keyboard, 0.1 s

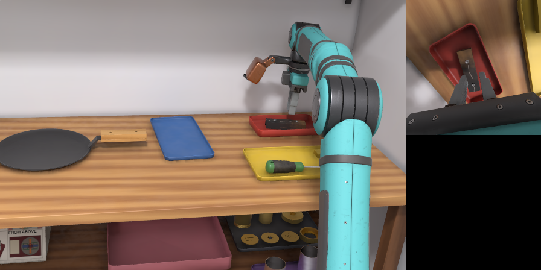R 305 561 1455, -5 100 -1, -2 -1 -100, 26. Camera 636, 2 42 91, 100 -6 0

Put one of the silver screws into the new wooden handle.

> d4 f2 w1
